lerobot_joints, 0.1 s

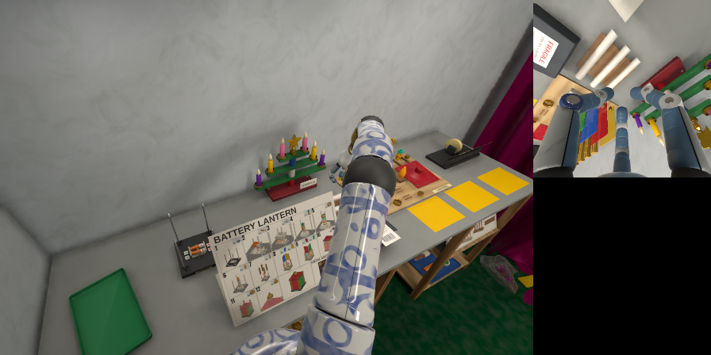R joints 48 58 3 49 9 64 -65, 549 -458 231, 25 0 -97, 94 25 25, 28, tips 0 -22 147, 20 11 146, -19 11 147. Torso joints 581. Base. Camera 16 113 858, 68 -34 -65, -45 -89 0
{"j1.pos": 48.3, "j2.pos": 58.1, "j3.pos": 2.8, "j4.pos": 48.5, "j5.pos": 9.4, "j6.pos": 63.8, "j7.pos": -65.0, "grip.pos": 20, "thumb_x.pos": 0.0, "thumb_y.pos": -22.2, "thumb_z.pos": 146.5, "index_x.pos": 19.5, "index_y.pos": 10.9, "index_z.pos": 146.4, "middle_x.pos": -19.1, "middle_y.pos": 10.7, "middle_z.pos": 146.7, "t1.pos": 581.4, "forward.pos": 0.0, "left.pos": 0.0, "turn_left.pos": 0.0}

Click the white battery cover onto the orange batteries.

{"j1.pos": 48.4, "j2.pos": 58.5, "j3.pos": 2.9, "j4.pos": 48.0, "j5.pos": 9.4, "j6.pos": 64.0, "j7.pos": -65.0, "grip.pos": 20, "thumb_x.pos": 0.0, "thumb_y.pos": -22.0, "thumb_z.pos": 146.3, "index_x.pos": 19.6, "index_y.pos": 11.4, "index_z.pos": 146.4, "middle_x.pos": -19.5, "middle_y.pos": 10.5, "middle_z.pos": 146.7, "t1.pos": 581.4, "forward.pos": 0.0, "left.pos": -5.0, "turn_left.pos": 0.0}
